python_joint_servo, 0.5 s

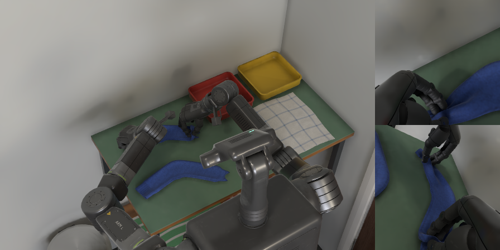R joints 47 19 -17 78 52 -84 -36, 590 -174 16, 2 2 -100, 60 80 2, 1, tips 15 36 124, 24 52 126, 6 54 125, -10 40 66, -22 39 60. L joints 74 9 -77 70 30 -82 77, 627 24 16, 2 1 -100, -96 -29 -2, 9, tips 15 -33 124, 24 -57 125, 6 -57 125, -10 -40 66, -21 -39 59. Torso joints 242. Base. Camera -537 502 1588, 56 -33 -76, -51 -86 -1
right.servo_j([0.820, 0.333, -0.302, 1.369, 0.901, -1.459, -0.630])
right.gripper.move(0.001)
right.move_thumb(0.015, 0.036, 0.124)
right.move_index(0.024, 0.052, 0.126)
right.move_middle(0.006, 0.054, 0.125)
right.move_ring(-0.010, 0.040, 0.066)
right.move_little(-0.022, 0.039, 0.060)
left.servo_j([1.294, 0.155, -1.338, 1.221, 0.523, -1.436, 1.342])
left.gripper.move(0.009)
left.move_thumb(0.015, -0.033, 0.124)
left.move_index(0.024, -0.057, 0.125)
left.move_middle(0.006, -0.057, 0.125)
left.move_ring(-0.010, -0.040, 0.066)
left.move_little(-0.021, -0.039, 0.059)
torso.move(0.242)
base.move(0.000, 0.000, 0.000)

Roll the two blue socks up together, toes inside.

right.servo_j([0.827, 0.324, -0.307, 1.354, 0.897, -1.454, -0.631])
right.gripper.move(0.000)
right.move_thumb(0.016, 0.055, 0.119)
right.move_index(0.022, 0.041, 0.122)
right.move_middle(0.005, 0.043, 0.122)
right.move_ring(-0.010, 0.041, 0.064)
right.move_little(-0.021, 0.038, 0.059)
left.servo_j([1.293, 0.159, -1.332, 1.220, 0.533, -1.435, 1.336])
left.gripper.move(0.000)
left.move_thumb(0.015, -0.041, 0.124)
left.move_index(0.024, -0.047, 0.125)
left.move_middle(0.006, -0.049, 0.125)
left.move_ring(-0.010, -0.040, 0.065)
